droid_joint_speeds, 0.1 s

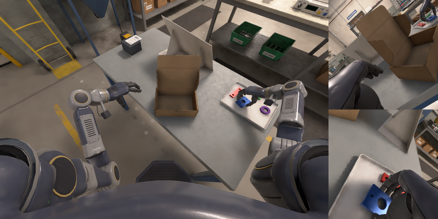R joints 62 50 -42 46 66 -76 -74, 517 -487 824, 0 0 -100, 81 58 0, 47, tips 16 14 125, 21 76 126, 4 76 126, -13 75 122, -27 72 109. L joints 25 9 -5 108 53 -85 -55, 464 168 932, 26 -27 -93, -64 67 -37, 96, tips 15 12 123, 21 -104 125, 4 -106 125, -12 -106 121, -28 -105 102. Torso joints 609. Base. Head 0 60. Camera 100 -2 1453, 49 0 -87, 0 -100 0

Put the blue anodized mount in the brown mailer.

[0.10, -0.05, -0.01, 0.45, -0.10, -0.18, 0.40, 0.67, -0.013, 0.006, 0.000, 0.000, 0.000, 0.000, 0.000, 0.000, 0.000, 0.000, 0.000, 0.000, 0.000, 0.000, 0.000, 0.00, 0.00, 0.00, 0.00, 0.00, 0.00, 0.00, 0.00, 0.000, 0.000, 0.000, 0.000, 0.000, 0.000, 0.000, 0.000, 0.000, 0.000, 0.000, 0.000, 0.000, 0.000, 0.000, 0.000, 0.000, 0.000, 0.00, 0.00, 0.00]
